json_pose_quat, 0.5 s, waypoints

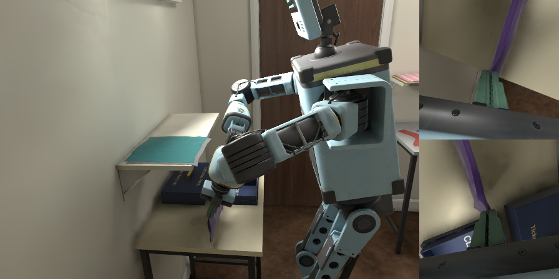R 424 -25 126, 35 14 -93, 94 -6 34, 2. L 429 188 126, 36 -13 -92, -93 -5 -35, 2. Base. Camera 230 1091 751, 18 -92 -35, -98 -17 -8
{"right": {"position": [0.424, -0.025, 0.126], "rotation": [0.073, 0.706, 0.682, 0.177], "gripper": 0.002}, "left": {"position": [0.429, 0.188, 0.126], "rotation": [0.080, -0.702, 0.685, -0.176], "gripper": 0.002}, "base": [0.000, 0.000, 0.000]}

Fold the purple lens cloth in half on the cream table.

{"right": {"position": [0.434, -0.025, 0.134], "rotation": [0.084, 0.705, 0.678, 0.191], "gripper": 0.005}, "left": {"position": [0.439, 0.188, 0.135], "rotation": [0.094, -0.702, 0.681, -0.187], "gripper": 0.004}}
